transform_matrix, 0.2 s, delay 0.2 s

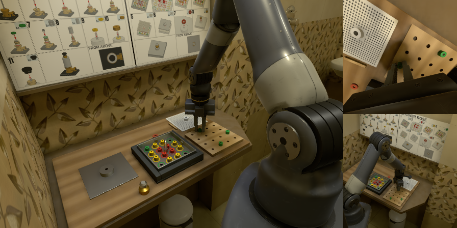R 386 -277 41, -1 0 -100, -95 -32 1, 17. Base. Camera 109 390 492, 46 -75 -47, -87 -50 -5
matrix: 0.319 -0.948 -0.008 0.386 -0.948 -0.319 0.002 -0.277 -0.004 0.007 -1.000 0.041; gripper: 0.017
base: 0.000 0.000 0.000

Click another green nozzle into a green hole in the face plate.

matrix: 0.319 -0.948 -0.007 0.386 -0.948 -0.319 0.001 -0.277 -0.003 0.006 -1.000 0.048; gripper: 0.000
